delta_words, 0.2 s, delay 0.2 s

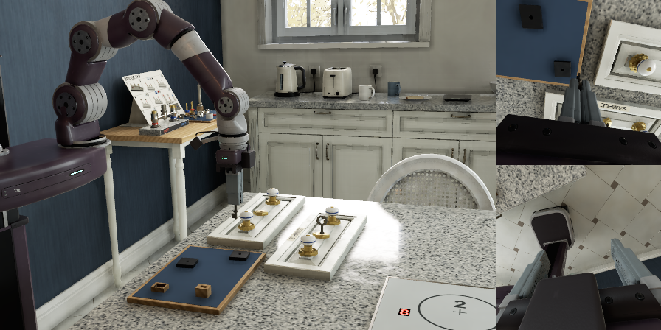R -483 265 956, 0 100 0, -50 0 -86, 94. L -42 409 1355, 0 100 0, 36 0 93, 4. Base. Camera 551, -1 24 97, 100 3 0

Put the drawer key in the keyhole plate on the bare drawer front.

R right 1 tipaway 0 L right 30 down 1 away 113 tipaway 1 ccw 1 close 4 B500500500
